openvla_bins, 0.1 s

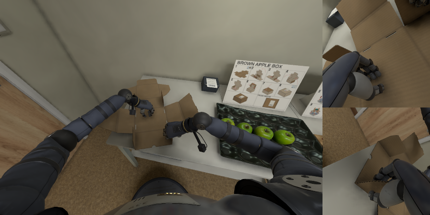R 56 160 600, -4 41 91, -99 12 -10, 10, tips 15 33 124, 21 59 125, 4 57 125, -12 57 122, -28 58 109. L -93 52 727, -4 65 76, -95 22 -24, 16, tips 15 -31 124, 21 -62 125, 5 -63 125, -12 -63 122, -28 -65 109. Camera 608, 0 -64 -77

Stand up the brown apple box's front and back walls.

128 128 128 128 128 128 6 128 129 128 128 127 128 128 127 128 128 127 128 128 127 128 128 128 128 128 128 128 60 128 128 128 128 128 128 127 128 128 128 128 128 128 128 128
